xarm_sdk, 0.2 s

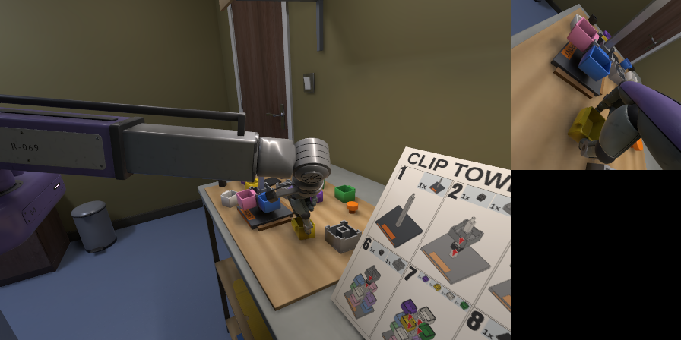R 710 -158 46, 17 -3 -99, 20 98 0, 25, tips 15 15 122, 16 75 123, 6 34 83, -8 31 75, -17 31 66. Base. Camera 423 -634 395, 32 88 -34, 92 -37 -10
arm.set_servo_cartesian([710.1, -157.7, 45.5, 179.9, 9.9, 168.2])
arm.set_gripper_position(228)
arm.move_thumb(15.4, 14.8, 121.9)
arm.move_index(15.6, 75.1, 122.9)
arm.move_middle(6.4, 34.5, 83.0)
arm.move_ring(-8.5, 30.7, 75.5)
arm.move_little(-17.2, 31.5, 66.3)
base.move(0.0, 0.0, 0.0)

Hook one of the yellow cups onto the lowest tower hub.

arm.set_servo_cartesian([714.3, -152.1, 66.1, 180.0, 10.1, 168.4])
arm.set_gripper_position(87)
arm.move_thumb(16.2, 27.8, 119.9)
arm.move_index(16.5, 62.6, 122.0)
arm.move_middle(6.4, 32.9, 78.9)
arm.move_ring(-8.5, 29.6, 71.4)
arm.move_little(-16.1, 30.5, 62.3)
